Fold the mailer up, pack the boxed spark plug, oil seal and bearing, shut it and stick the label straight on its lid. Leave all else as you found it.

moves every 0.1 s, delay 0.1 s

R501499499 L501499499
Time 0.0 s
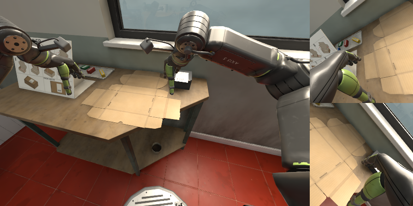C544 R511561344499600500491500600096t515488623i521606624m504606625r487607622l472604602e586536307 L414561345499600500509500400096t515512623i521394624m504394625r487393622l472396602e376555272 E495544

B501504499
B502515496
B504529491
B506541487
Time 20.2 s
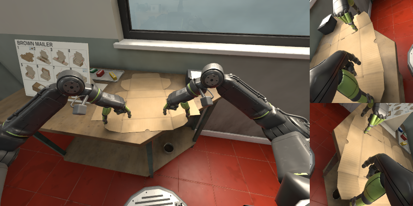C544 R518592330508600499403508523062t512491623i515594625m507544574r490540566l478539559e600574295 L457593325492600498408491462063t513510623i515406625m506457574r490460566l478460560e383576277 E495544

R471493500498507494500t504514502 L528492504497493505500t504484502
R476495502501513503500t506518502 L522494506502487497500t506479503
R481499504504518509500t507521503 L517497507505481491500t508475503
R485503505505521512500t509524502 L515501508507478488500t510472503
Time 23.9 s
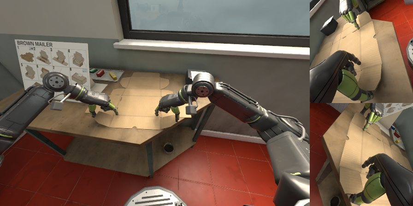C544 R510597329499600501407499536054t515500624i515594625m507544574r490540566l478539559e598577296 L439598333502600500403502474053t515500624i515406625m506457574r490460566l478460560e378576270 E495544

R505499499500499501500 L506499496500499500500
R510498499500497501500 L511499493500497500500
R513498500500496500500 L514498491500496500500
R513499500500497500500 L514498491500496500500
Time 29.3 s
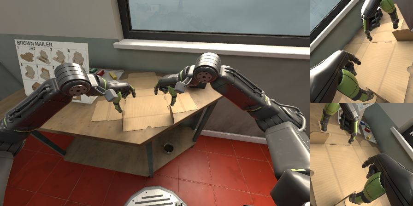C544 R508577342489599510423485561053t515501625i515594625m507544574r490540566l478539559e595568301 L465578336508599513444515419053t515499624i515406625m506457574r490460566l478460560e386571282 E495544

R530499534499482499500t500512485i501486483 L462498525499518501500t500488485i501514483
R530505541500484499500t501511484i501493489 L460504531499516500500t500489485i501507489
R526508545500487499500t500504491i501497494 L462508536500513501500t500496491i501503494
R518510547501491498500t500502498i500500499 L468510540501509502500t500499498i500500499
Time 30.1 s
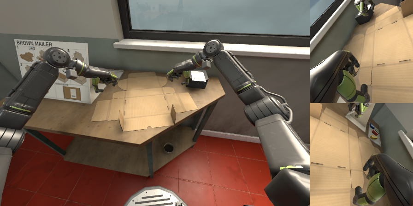C544 R525581377490599506406488531027t516518608i516576608m507544574r490540565l478539559e584565308 L437582365508599509419512443030t515484608i516422608m506457574r490460566l478460560e389568285 E495544

R497520527503504497500i500501500 L496519527503496503500
R499511512 L499511513
L500502502501499501500
hold
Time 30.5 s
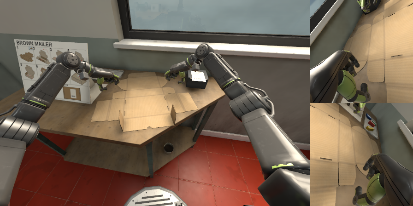C544 R524589390493599509407490535029t516517607i516577607m506544575r490540566l479539559e575563312 L435590376504599512421511439028t516483607i516422608m506457574r490460566l478460560e395568290 E495544

hold
hold
hold
L501499500
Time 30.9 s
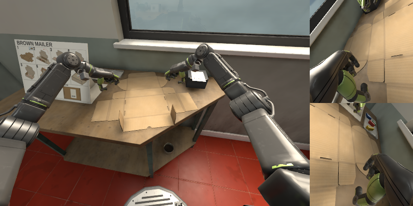C544 R524589390493599510407490536029t516517607i516577607m506544575r490540566l479539559e575564312 L435590377504599512422510439028t516483607i516422608m506457574r490460566l478460560e395568290 E495544

hold
R500499499
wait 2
R498514499 L502515499
R497529499 L502530499
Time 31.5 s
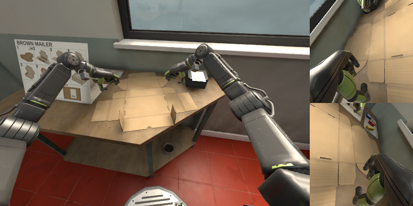C544 R524589390493599510407490536029t516517607i516577607m506544575r490540566l479539559e575564312 L435590377504599512422510439028t516483607i516422608m506457574r490460566l478460560e395568290 E495544

R497532499 L502532500
R498523499 L502523500
R496513498 L505513499
R492506497 L509506500
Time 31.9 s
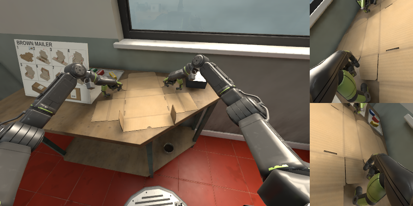C544 R523601390493599510407490536029t516516607i516577607m507544575r490540566l479539559e575570310 L436602377504599512422510439028t516483607i516422608m506457574r490460566l478460560e396574288 E495544

R489502497 L511501501
R489502497t501500500e497499501 L511501501
R492502498 L509501500
L507501500500500499500
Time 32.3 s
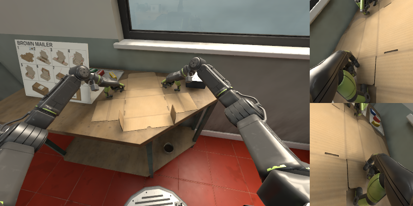C544 R520602390494599510407490536031t514515607i516577607m506544575r490540566l479539559e574570311 L439604378503599512422510439030t515485607i516422608m506457574r490460566l478460560e397575290 E495544

R494502499t504502499
hold
R495502498t505503499 Lt503497499
R498502494500501501500t505504499 L508501499500501499500t504497499
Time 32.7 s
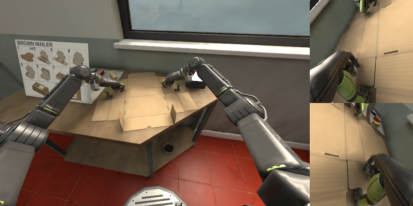C544 R520602390494599510407491536031t513514607i516577607m506544575r490540566l479539559e574570312 L439603378503599512422510439031t514486607i516422608m506457574r490460566l478460560e397575290 E495544

R501501490500502501500t506504499 L510501499500503499500t504496499
R503501488500503501500 L512501498500503499500t505496499
R504500487500504501500t507503499 L512500497500503499500
R504500487500504501500 L512500496501503499500t506496498
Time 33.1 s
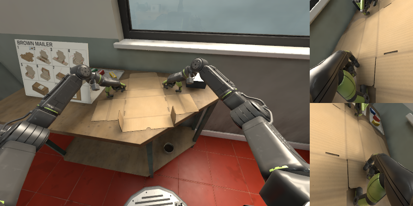C544 R522602387494599511408490539030t514516607i516577607m506544575r490540566l479539559e579572309 L441603377504599512420510441030t513485607i516422608m506457574r490460566l478460560e398575290 E495544

R504500487500503501500 L511500497501503499500t506496498
R501500491t506503498 L509500497500502499500t506495498
L508499498
hold
